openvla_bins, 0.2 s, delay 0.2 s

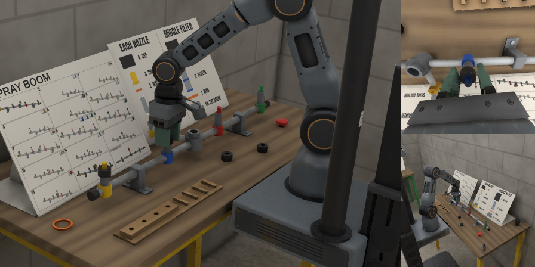R -84 11 1688, -4 91 41, -47 34 -82, 37. Base. Camera 798, 5 -91 -41

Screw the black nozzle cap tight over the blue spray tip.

128 128 128 128 128 128 0 128 128 128
